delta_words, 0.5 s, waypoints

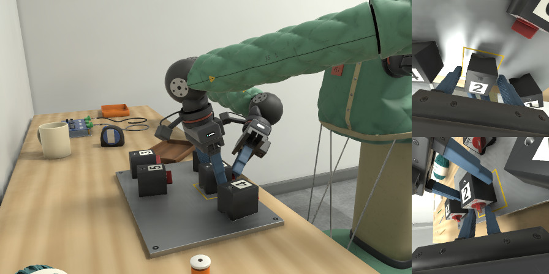R 61 290 724, -44 55 -72, -27 68 68, 20. L 11 280 704, 24 97 10, -37 0 93, 74. Camera 1130, 0 27 96, 100 2 0

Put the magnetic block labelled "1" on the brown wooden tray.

R right 13 up 24 away 32 tipaway 1 ccw 2 L left 10 up 43 away 1 ccw 2
